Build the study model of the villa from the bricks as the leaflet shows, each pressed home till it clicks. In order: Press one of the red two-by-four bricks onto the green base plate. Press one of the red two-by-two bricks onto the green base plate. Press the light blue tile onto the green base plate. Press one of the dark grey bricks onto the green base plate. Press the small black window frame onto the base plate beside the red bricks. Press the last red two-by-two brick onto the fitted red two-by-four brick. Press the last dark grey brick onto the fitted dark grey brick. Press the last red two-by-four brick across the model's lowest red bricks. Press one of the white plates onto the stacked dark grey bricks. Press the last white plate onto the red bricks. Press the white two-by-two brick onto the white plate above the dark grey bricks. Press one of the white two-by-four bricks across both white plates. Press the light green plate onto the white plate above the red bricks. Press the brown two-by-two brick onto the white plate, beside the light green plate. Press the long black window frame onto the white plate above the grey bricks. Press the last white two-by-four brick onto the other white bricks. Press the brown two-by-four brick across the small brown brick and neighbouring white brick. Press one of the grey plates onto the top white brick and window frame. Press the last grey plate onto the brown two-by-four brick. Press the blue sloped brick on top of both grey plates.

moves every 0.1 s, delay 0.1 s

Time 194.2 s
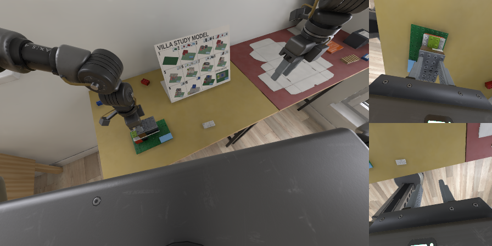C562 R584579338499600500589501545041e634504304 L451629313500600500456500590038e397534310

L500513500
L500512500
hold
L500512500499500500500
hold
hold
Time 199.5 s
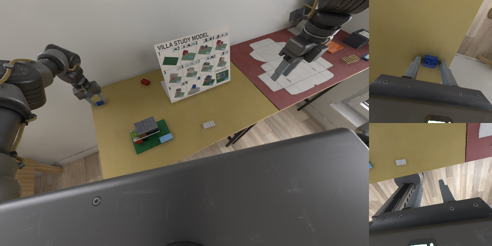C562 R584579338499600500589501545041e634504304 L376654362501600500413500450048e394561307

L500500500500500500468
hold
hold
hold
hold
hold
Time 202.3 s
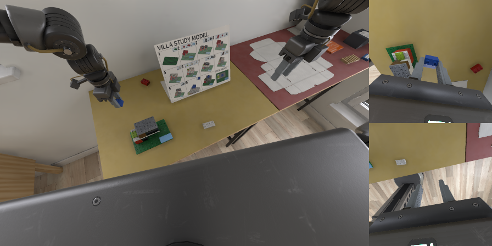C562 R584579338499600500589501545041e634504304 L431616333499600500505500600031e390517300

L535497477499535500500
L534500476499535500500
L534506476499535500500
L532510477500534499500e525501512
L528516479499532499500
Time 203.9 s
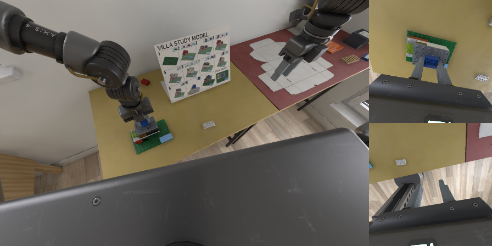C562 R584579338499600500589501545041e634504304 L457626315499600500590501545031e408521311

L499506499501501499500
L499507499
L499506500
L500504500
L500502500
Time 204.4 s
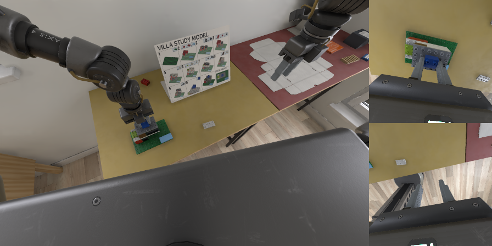C562 R584579338499600500589501545041e634505304 L457629315500600501590499544031e407523311

hold
hold
L500502500
L500503500500499500500
L500504500
L500506500
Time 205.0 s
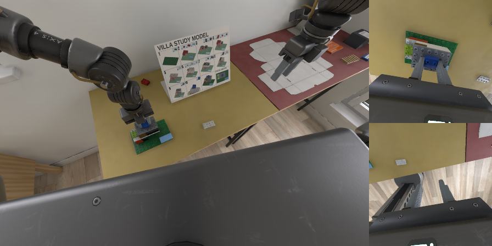C562 R584579338499600500589501545041e634505304 L457629315500600501590500545031e407524312

L500508500
L500509500
hold
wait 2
L500504500
L500501500499500500511
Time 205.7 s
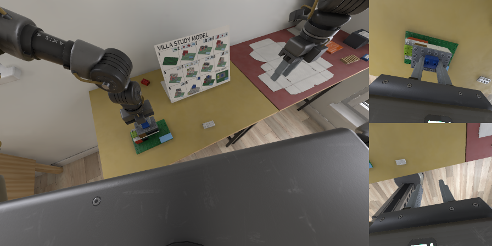C562 R584580338499600500589501545041e634505304 L457630316500600501590500545031e408525312

L500500500
hold
hold
hold
hold
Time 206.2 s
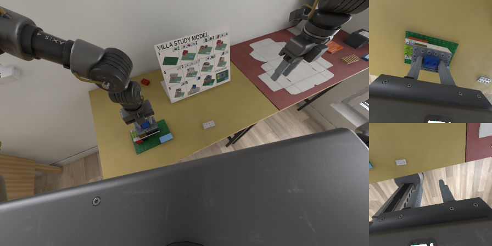C562 R584579338499600500589501545041e634504304 L457630315500600500590500545042e408524312

hold
hold
L499500499
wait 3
L500486500
L500472498
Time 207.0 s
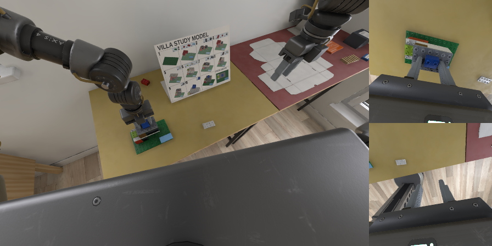C562 R584579338499600500589501545041e634504304 L457629315500600500590500545042e407523311

L499459492e494464486
L498455486500500499540e493460481
L497455483500500499540
L497462483500500500540
L498471486499500500540
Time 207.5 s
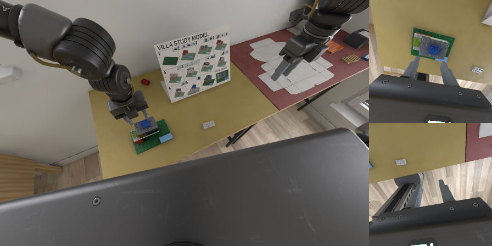C562 R584579338499600500589501545041e634504304 L456608310501600501590499545067e403504302

L499481490499500500536
L500491495
L500497498
hold
hold
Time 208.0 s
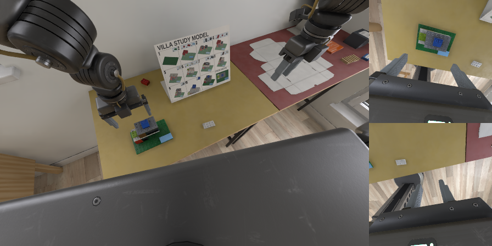C562 R584579338499600500589501545041e634504304 L456601306500600500590500545110e403500299

hold
hold
hold
hold
hold
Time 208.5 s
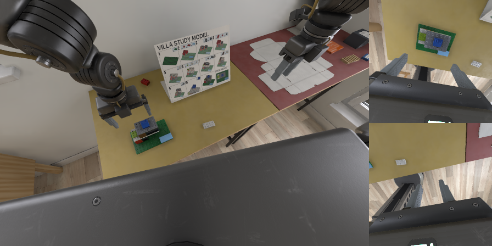C562 R584579338499600500589501545041e634504304 L456601306500600500590500545110e403500299

hold
hold
hold
hold
hold
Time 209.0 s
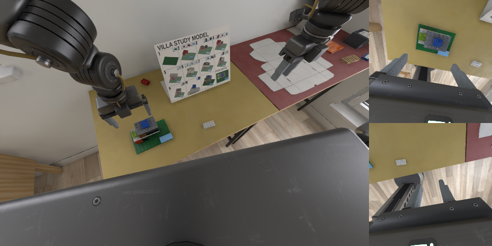C562 R584579338499600500589501545041e634504304 L456601306500600500590500545110e403500299

done
